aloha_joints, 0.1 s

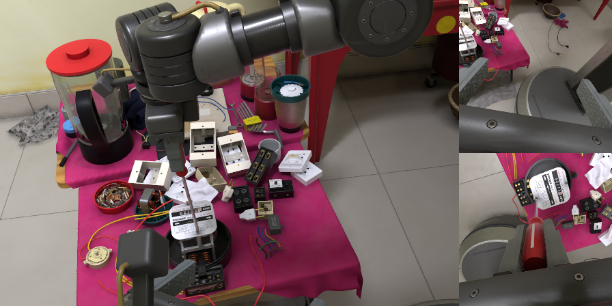R joints 13 -5 3 74 65 -84 114, 447 -305 285, 0 0 -100, -2 -100 0, 20. L joints 59 28 -103 84 -37 33 -154, 368 46 428, -45 -74 -49, -87 50 5, 110. Torso joints 773. Camera 371 296 808, -1 -75 -66, -99 8 -9
[1.030, 0.490, -1.795, 1.473, -0.647, 0.568, -2.681, 1.00, 0.233, -0.084, 0.056, 1.293, 1.135, -1.464, 1.998, 0.18, 0.773]

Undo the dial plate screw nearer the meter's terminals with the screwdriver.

[1.030, 0.491, -1.794, 1.475, -0.647, 0.567, -2.680, 1.00, 0.228, -0.079, 0.046, 1.306, 1.147, -1.473, 1.994, 0.00, 0.773]
